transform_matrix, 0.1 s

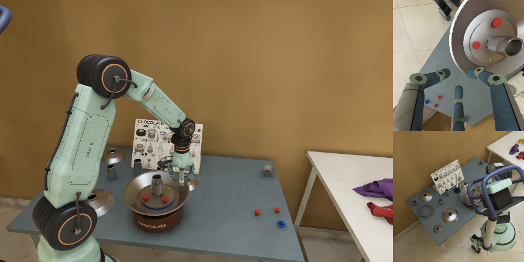R 336 -249 267, 0 0 -100, 99 16 0, 37, tips 0 -26 146, 23 13 146, -23 14 147. Base. Camera -441 -356 913, 88 6 -47, 9 -100 4
matrix: -0.158 0.987 0.004 0.336 0.987 0.158 0.002 -0.249 0.001 0.004 -1.000 0.267; gripper: 0.037; thumb: 0.000 -0.026 0.146; index: 0.023 0.013 0.146; middle: -0.023 0.014 0.147
base: 0.000 0.000 0.000

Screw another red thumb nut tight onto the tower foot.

matrix: -0.001 1.000 -0.002 0.328 1.000 0.001 -0.005 -0.288 -0.005 -0.002 -1.000 0.274; thumb: 0.000 -0.027 0.146
